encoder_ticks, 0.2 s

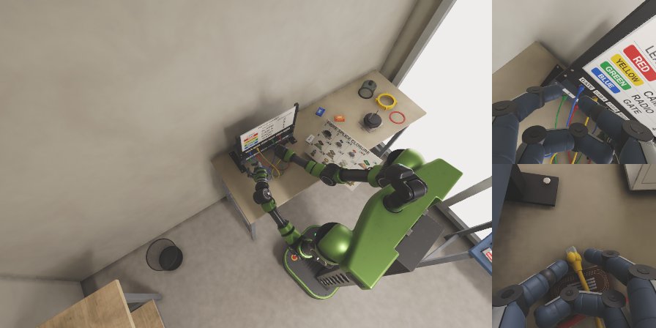R joints -9 31 50 144 53 12, 679 -250 874, -11 -50 -86, -99 2 12, 0, tips 0 -16 146, 12 20 147, -12 -22 98. L joints -3 5 115 -123 52 -87, 661 95 1151, 81 -21 -55, 14 -83 53, 0, tips 0 13 146, 12 -21 146, -12 22 97. Torso joints 728. Base. Camera 146 537 2552, 35 -27 -89, -68 -73 -5
1950,2401,2614,3682,2652,2188,0,0,-16,146,12,20,147,-12,-22,98,2015,2106,3352,645,2642,1057,0,0,13,146,12,-21,146,-12,22,97,728,0,0,2048

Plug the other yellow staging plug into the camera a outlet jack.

1950,2402,2611,3681,2652,2188,0,0,-16,146,12,20,147,-12,-22,97,2015,2106,3352,645,2642,1057,0,0,13,146,12,-22,146,-12,22,97,728,0,0,2048
